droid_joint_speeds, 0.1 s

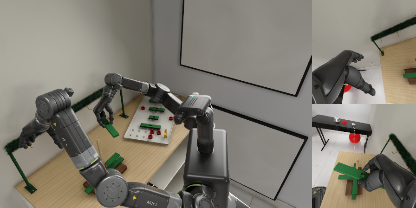R joints 110 37 -68 76 116 -83 9, 517 -106 322, -30 28 -91, 68 73 0, 14, tips 14 27 124, 15 66 125, 7 45 62, -10 43 56, -22 42 51. L joints 125 15 -47 43 52 -110 18, 595 202 479, 0 0 -100, -100 0 0, 96, tips 15 12 123, 21 -106 124, 4 -106 125, -13 -107 122, -28 -104 102. Torso joints 215. Base. Camera 90 654 1031, 18 -79 -58, -98 -21 -2

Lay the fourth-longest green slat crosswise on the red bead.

[-0.02, -0.71, 0.06, -0.84, 0.11, -0.32, -0.69, 1.00, 0.000, 0.000, 0.000, 0.000, 0.000, 0.000, 0.000, 0.000, 0.000, 0.000, 0.000, 0.000, 0.000, 0.000, 0.000, -0.05, 0.02, 0.01, 0.06, 0.01, -0.01, 0.02, 0.00, 0.000, 0.000, 0.000, 0.000, 0.000, 0.000, 0.000, 0.000, 0.000, 0.000, 0.000, 0.000, 0.000, 0.000, 0.000, 0.010, 0.000, 0.000, 0.00]
